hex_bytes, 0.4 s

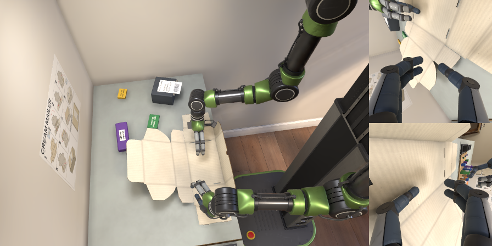R 51 1139 592, 6 58 -81, 5 -82 -58, 50, tips 0 -32 145, 12 35 146, -12 35 146. L 32 1067 378, -43 62 65, 15 76 -63, 30, tips 0 24 146, 12 -23 146, -12 -23 146. Base. Camera 1180, -1 84 54, 100 1 0

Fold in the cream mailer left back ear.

7FB8008038008008004F0800800800800800800800800800617A4394D8AA9ABA70C33800800800800800800800800800800800800
